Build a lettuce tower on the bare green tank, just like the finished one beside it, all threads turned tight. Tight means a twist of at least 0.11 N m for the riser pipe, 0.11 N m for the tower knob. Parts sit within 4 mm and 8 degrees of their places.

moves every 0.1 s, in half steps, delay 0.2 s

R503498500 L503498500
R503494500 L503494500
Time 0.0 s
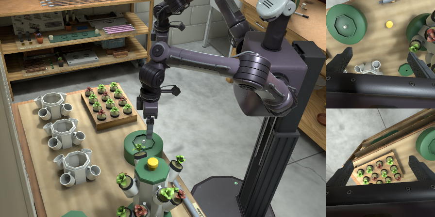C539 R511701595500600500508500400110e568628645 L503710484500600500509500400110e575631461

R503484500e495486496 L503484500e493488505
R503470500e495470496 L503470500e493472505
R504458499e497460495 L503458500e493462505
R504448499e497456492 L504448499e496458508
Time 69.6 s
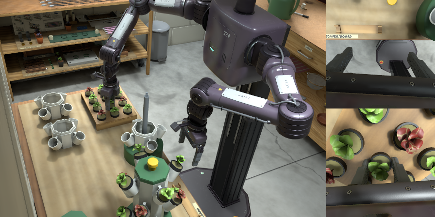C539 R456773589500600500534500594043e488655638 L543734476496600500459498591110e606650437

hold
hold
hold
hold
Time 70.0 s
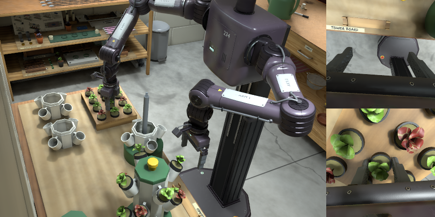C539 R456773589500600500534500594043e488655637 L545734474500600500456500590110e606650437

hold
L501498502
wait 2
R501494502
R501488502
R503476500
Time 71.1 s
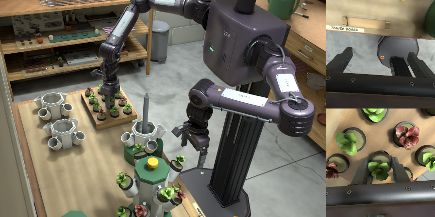C539 R456767589500600500534500594043e489651641 L545734474500600500456500590110e606650437

R521414478492500496500
R539430455484500492500
R555450432478500489500e506490508
R562464422474500487500e503496505
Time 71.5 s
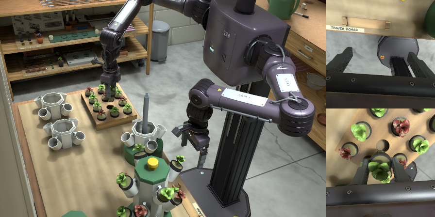C539 R459748585502600495534504594043e491645647 L545734474500600500456500590110e606650437

R565470418472500485500e501502504
R565470418471500486500
R566472420471500486500
R566476420471498486500
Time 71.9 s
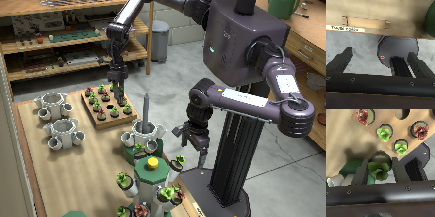C539 R472741568512596475535519592043e492645649 L545734474500600500456500590110e606650437

R562484422474498487500
R547506438481500491500
R531528457490500497500e486518473
R514522478e488510479
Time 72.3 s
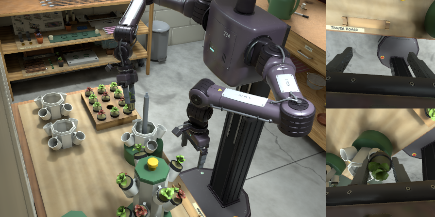C539 R486737550521588457537533587043e491649647 L545734474500600500456500590110e606650437

R504508495e498502490
Re497496495
hold
hold
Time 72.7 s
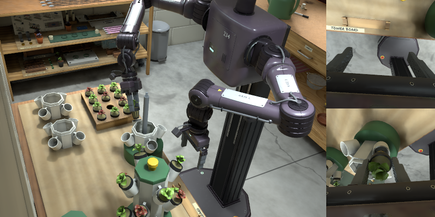C539 R488741546521587455537535586043e490650645 L545734474500600500456500590110e606650437

hold
hold
hold
hold
R501500504
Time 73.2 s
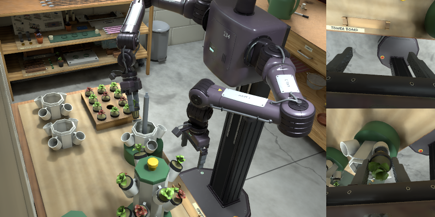C539 R488741546521587455537535586043e490650645 L545734474500600500456500590110e606650437

hold
R501498502
hold
R505506497
R511520488
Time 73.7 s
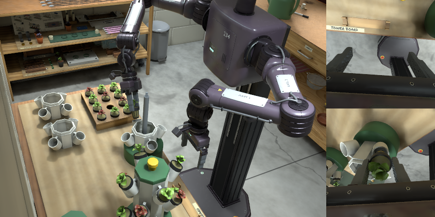C539 R488741546521587455537535586043e490650645 L545734474500600500456500590110e606650437

R515530482
R513532481
R508528484
R508520490
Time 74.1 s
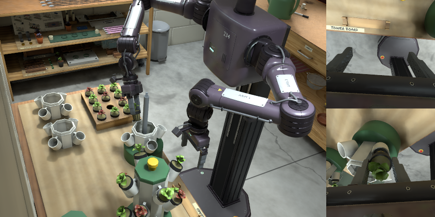C539 R490746543521587455537535586043e489653641 L545734474500600500456500590110e606650437

R505512497
R503504500
hold
hold
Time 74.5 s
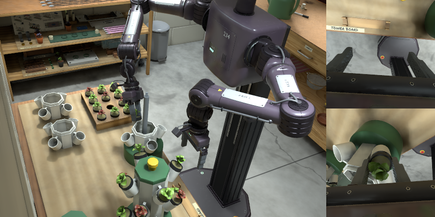C539 R491750541521587455537535586043e488655639 L545734474500600500456500590110e606650437

R501498502500500500512
hold
hold
hold
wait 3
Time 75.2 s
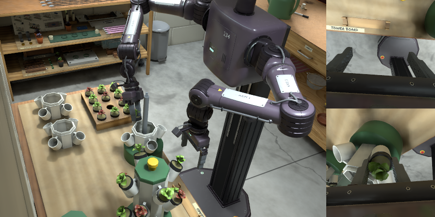C539 R491750541521587455537535586051e488655639 L545734474500600500456500590110e606650437

hold
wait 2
R496474515 L512504496499486498500
R491450529 L520508491499472498500
R486440539501500502500 L525510490500466500500
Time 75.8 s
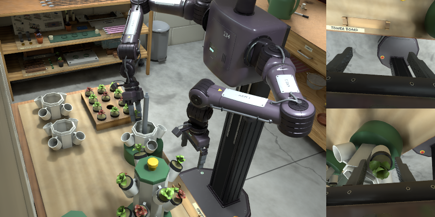C539 R491748542521587455537535586055e488654640 L545734473500600500452500588110e606650437

R483444546506500501500 L526510492501466502500
R486464542510500503500 L525512490500468500500
R490488539511500505500 L524512488500468500500
R489512547517500507500e503496505 L524512488500466500500e517474500
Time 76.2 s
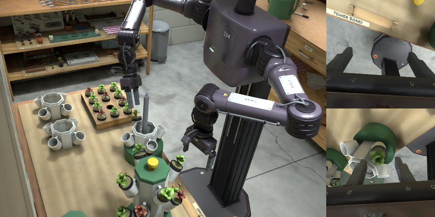C539 R487737551520589458537533587055e492649648 L551737471500600500432500573110e613652437

R484526558522500511500e498486494 L525510490500466500500
R483536566526500513500 L523508491498468501500
R483540570529502514500 L526510492500468500500
R482544571530502515500 L525510490500466500500
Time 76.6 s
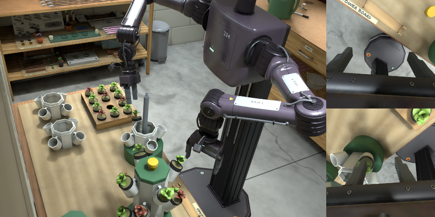C539 R483742563513595473535521591055e492646649 L556740468500600500415500553110e619649438

R482546569529500514500 L523510491500470500500
R485542562526500513500 L514506495500482500500
R488534552522500511500
R492516530512500506500
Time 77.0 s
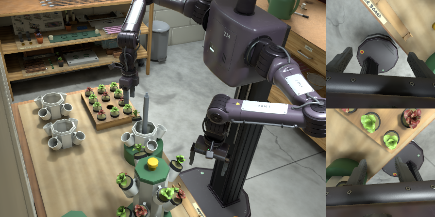C539 R480752578503600494534505594055e491647646 L560742466500600500406500534110e624651439

R498504511504500502500
hold
hold
hold
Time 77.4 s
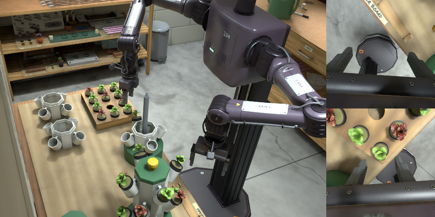C539 R478754582500600500534500594055e490648645 L560742466500600500406500534110e624651438

hold
R503498500
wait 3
R501522502
R501546502
R500556503e490520475
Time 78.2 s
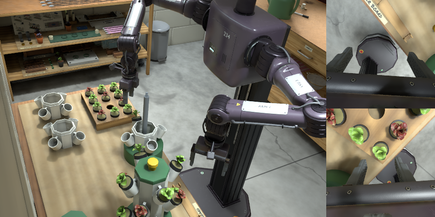C539 R478754581500600500534500594055e490649645 L560742466500600500406500534110e624650438

R498554501
R501546502
R502534503
R501526502e500526493 L503498500
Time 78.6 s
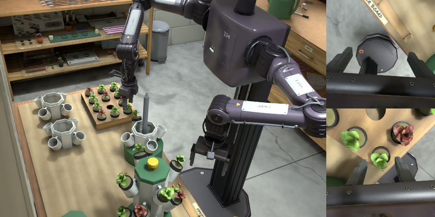C539 R478767581500600500534500594055e488653640 L560742466500600500406500534110e624651438

R501522502e502526499
R502514503
R501504502
hold
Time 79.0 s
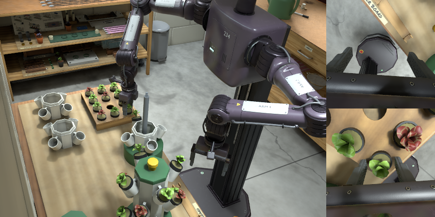C539 R478773582500600500534500594055e489658640 L560742466500600500406500534110e624651439

R501498502500500500495
R501498502
hold
hold
R503498500500500500495
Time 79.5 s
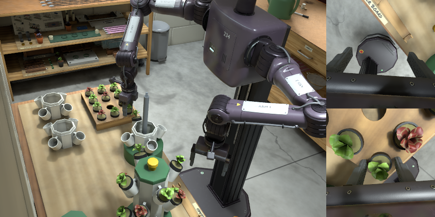C539 R478773582500600500534500594053e489658640 L560742466500600500406500534110e624651439

R503498500500500500495
R501498502500500500495
R501500502500500500495
hold
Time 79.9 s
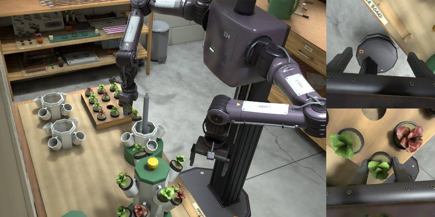C539 R478773582500600500534500594044e489658640 L560742466500600500406500534110e624651439

hold
R501500502500500500495
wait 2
R501494502500500500504
R501488502
R500476500
R503460500
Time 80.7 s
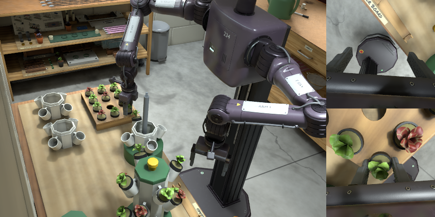C539 R478772582500600500534500594043e489657640 L560742466500600500406500534110e624651438

R503436500
R504418499
R515412490501494504500
R530418476500486510500
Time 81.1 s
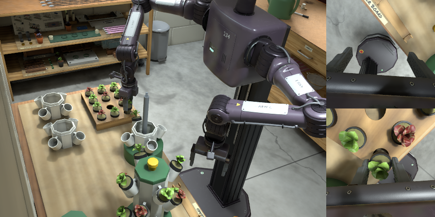C539 R478761581500600500534500594043e490652645 L560742466500600500406500534110e624651439

R546442461500480514500e490472475
R560466446500474517500 Le492496499
R565478440499470520500
R567480438499470520500
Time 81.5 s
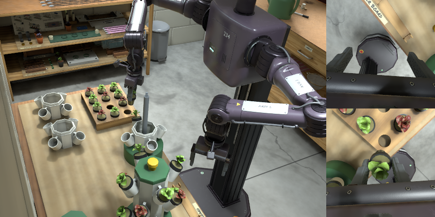C539 R486746575491600499523503597043e488646640 L560742466500600500406500534110e624650438

R568482440498472518500
R568482440497472520500e485474386
R568482440498470521500e497452360
R567480438499470520500e517444344
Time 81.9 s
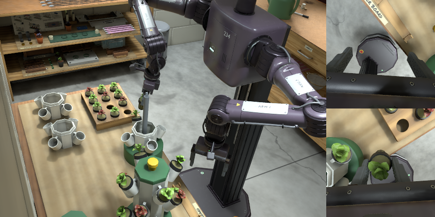C539 R500742561477597495500505600043e484643619 L560742466500600500406500534110e624650438

R568480437499470520500e538444341
R568480440499470520500e563444343
R568482440499470520500e586444351
R563488443498472518500e586470379
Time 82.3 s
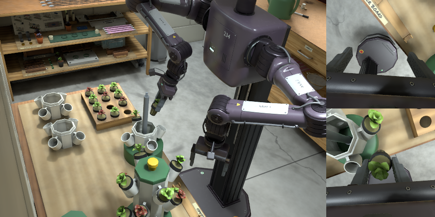C539 R515738547464592487476504597043e492630584 L560742466500600500406500534110e624650438

R535512456498480514500e556504424
R504532468499488508500e526524460
R494526485500494503500e506522484
hold
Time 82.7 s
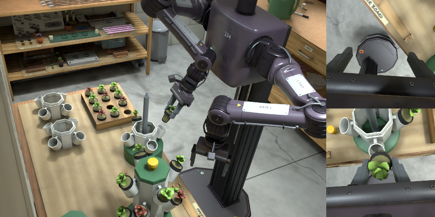C539 R525738535455587480459500591043e505628564 L560742466500600500406500534110e623650438

R502500503
hold
hold
hold
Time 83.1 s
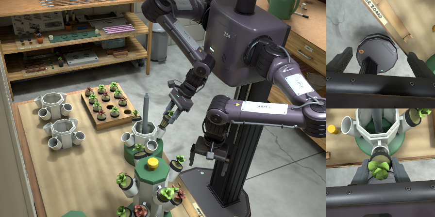C539 R524741533455587479458500591043e505629564 L560742466500600500406500534110e623650438

hold
R499500506
hold
hold
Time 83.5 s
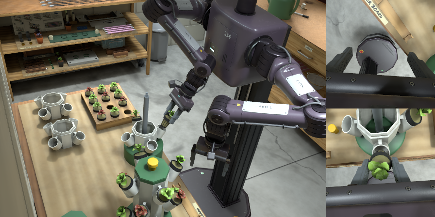C539 R524741533455587479458500591043e505629564 L560742466500600500406500534110e623650438

hold
R496514498
R488528494
R483532493
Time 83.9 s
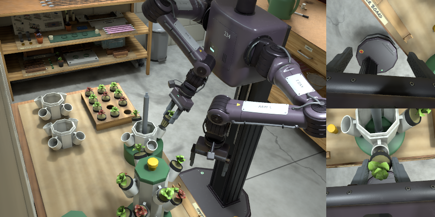C539 R524741533455587479458500591043e505630564 L560742466500600500406500534110e623650438

R482532495e484532509
R488526496e481536511
R492516499e484526512
R496506501e492514506
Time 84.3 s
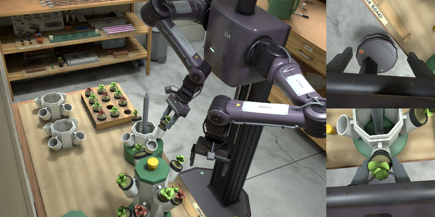C539 R520749532455587479458500591043e502637565 L560742466500600500406500534110e623650438

hold
hold
hold
R502498503500500500512
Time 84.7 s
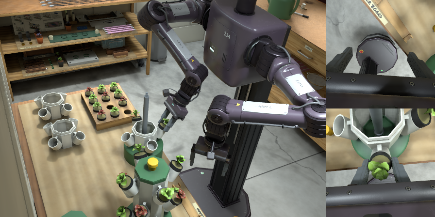C539 R519750531455587479458500591043e501638565 L560742466500600500406500534110e623650438

hold
hold
hold
hold
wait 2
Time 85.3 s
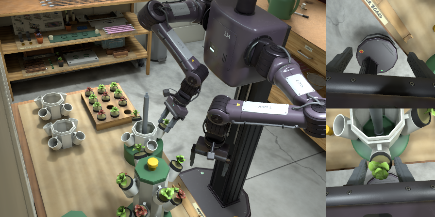C539 R519750531455587479458500591055e501638565 L560742466500600500406500534110e623650438

hold
R514474510
R524446517
R513430525e506438515
R489428532e501418536
R454442535e476430571
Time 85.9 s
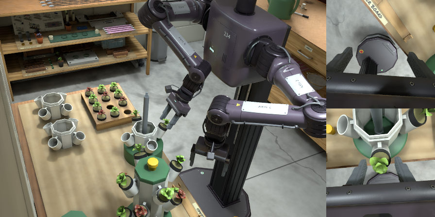C539 R522742533455587479457500590055e502631567 L560742466500600500406500534110e624650438

R425462536e452456602
R410470536e446478621
R409470534502500499500
R413472537
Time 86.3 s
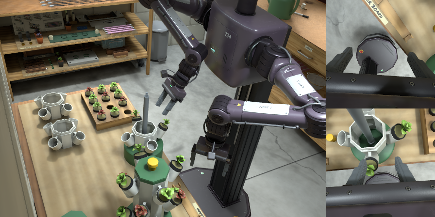C539 R510731540455587479457500590055e494620587 L560742466500600500406500534110e623650438

R416476537
R418488540500500500500e480526629
R417504546e478566635
R421528555e487584624
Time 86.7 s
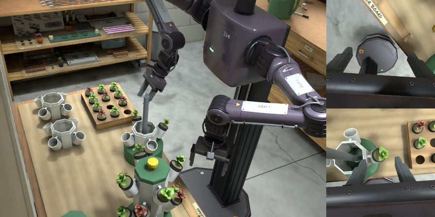C539 R491726548456587479457500590055e489620615 L560742466500600500406500534110e624650439

R431546558500500500500e501582609
R445558558502500499500e510584591
R456564555e518574578
R459568553500500500500e524560566
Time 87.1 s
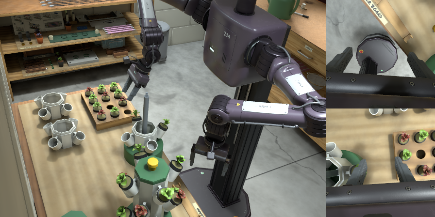C539 R474733559457588480458500591055e489638640 L559742466500600500406500534110e624650438

R459566553e525550556
R465558547e523542543
R474544536e518532529
R487524519e508516514
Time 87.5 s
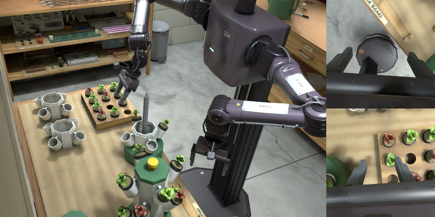C539 R465748571457588480458500591055e494650652 L560742466500600500406500534110e624650438

R497506507500500500500e501506502
hold
hold
hold
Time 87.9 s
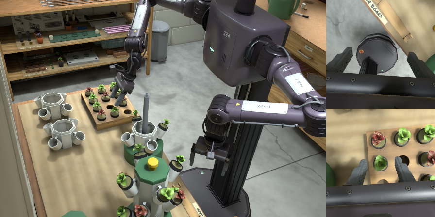C539 R462753575457588480458500591055e496652655 L560742466500600500406500534110e624650438

hold
R503522500
R502544499
R502556499
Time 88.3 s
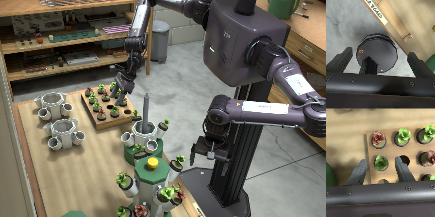C539 R462755574457588480458500591055e495653654 L560742466500600500406500534110e624650438

R502556499
R503546500
R503534500
R502526503e501522494
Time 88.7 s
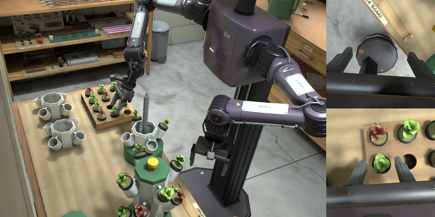C539 R462767574457588480458500591055e493658649 L560742466500600500406500534110e624650438

R502522503e502522496
R501512502e500512497
hold
hold
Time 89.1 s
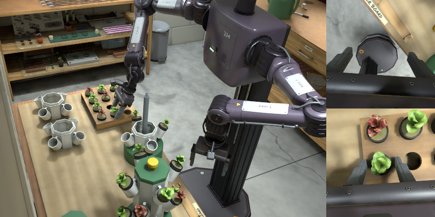C539 R462772574457588480458500591055e493662649 L560742466500600500406500534110e624650438

R503500500500500500495
hold
hold
hold
R501498502500500500495
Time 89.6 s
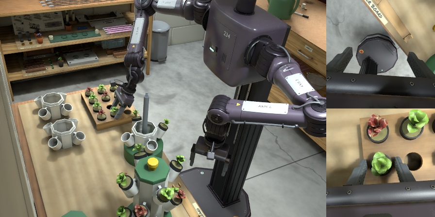C539 R462772574457588480458500591052e493662649 L560742466500600500406500534110e624650438

hold
R501498502500500500495
hold
hold
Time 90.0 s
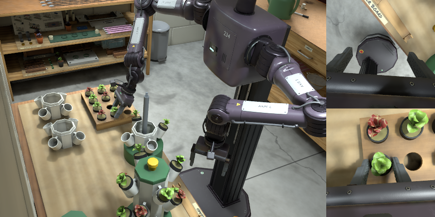C539 R462772574457588480458500591044e493662649 L560742466500600500406500534110e624650438

R503498500500500500495
hold
hold
R501498502498500501504
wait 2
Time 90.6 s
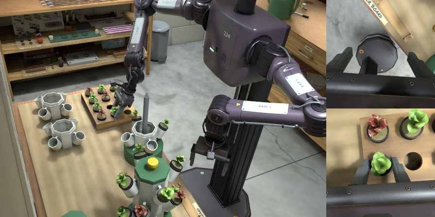C539 R462771574457588480458500591043e493662649 L560742466500600500406500534110e624650438

R501494502
R501488502
R501474502
R501458502
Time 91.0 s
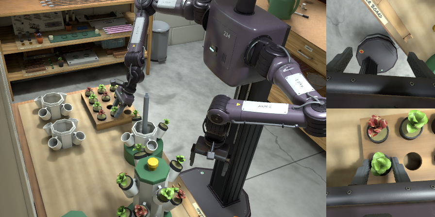C539 R462770574457588480458500591043e494661650 L560742466500600500406500534110e624650438

R501434502
R503416498502498499500
R503410480503494498500
R504416458506488498500e481468469
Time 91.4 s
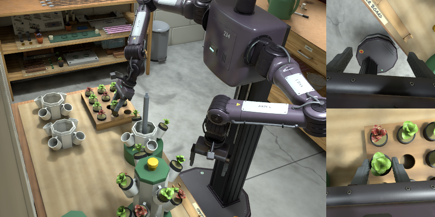C539 R462757574457588480457500590043e496656654 L560742466500600500406500534110e624650438

R507436429512480499500e461472430
R508458407514474500500e451480402
R509470398515470497500e456482392
R511470397513470498500
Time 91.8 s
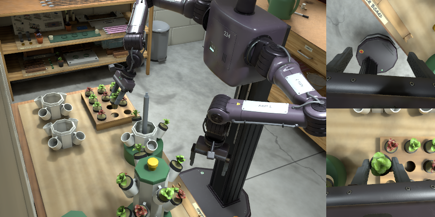C539 R463743559461590481445494583043e489650642 L560742466500600500406500534110e624650438

R511470401513470498500
R511470401513470498500
R511472401513470498500
R511472401513468498500
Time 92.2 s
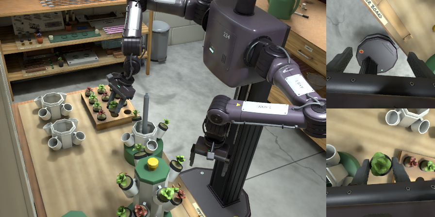C539 R465737536468593482427487567043e483647619 L560742466500600500406500534110e624650438

R515472404513468498500
R524472409514468500500
R544478423516468498500e527478403
R561482437515468497500
